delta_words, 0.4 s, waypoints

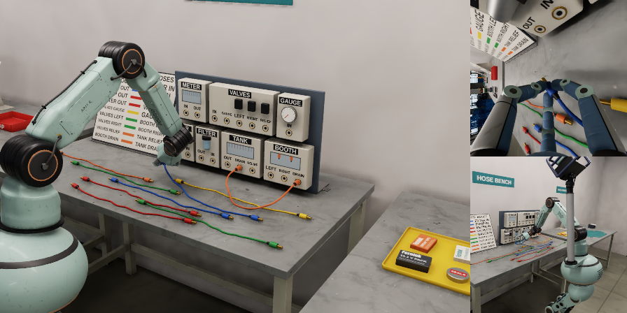R -259 680 1789, -30 58 76, 9 80 -59, 12, tips 0 -12 146, 13 6 146, -14 7 146. Base. Camera 748, 0 35 94, 100 -1 0

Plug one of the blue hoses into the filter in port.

R right 88 up 7 near 37 tipnear 2 cw 30 tipleft 3 close 12t500501500i489498495m511499496 B500500500
